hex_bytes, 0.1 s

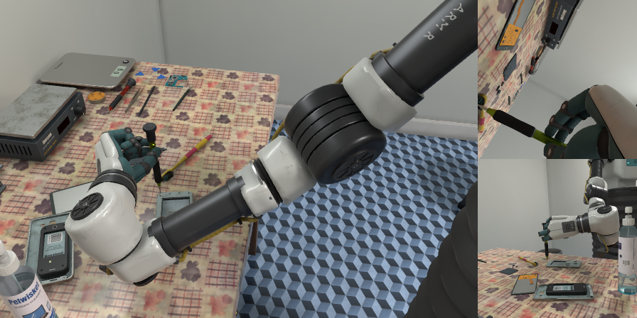R -147 451 554, 54 20 82, -83 -1 55, 4, tips 15 37 124, 24 57 125, 6 57 125, -10 37 58, -21 40 53. Camera 577, 1 65 76, 100 -1 0

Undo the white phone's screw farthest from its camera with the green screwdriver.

802802806800800800FFF800800800800800800800800800800800800800800800
